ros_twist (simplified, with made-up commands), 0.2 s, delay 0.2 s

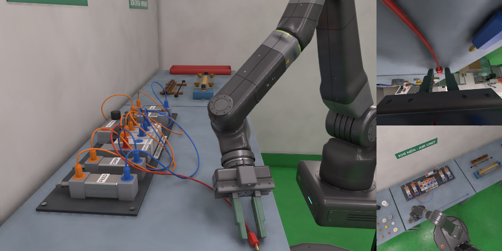R 384 391 817, -16 75 -64, -98 -22 0, 24. Base. Camera 457 857 1194, 9 -93 -34, -100 -9 -1

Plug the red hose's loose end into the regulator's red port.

twist: {linear: {x: 0.000, y: 0.000, z: 0.000}, angular: {x: 0.00, y: 0.00, z: 0.00}}
gripper: {position: 0.000}
cmd_vel: {linear: {x: 0.000, y: 0.000}, angular: {z: 0.00}}
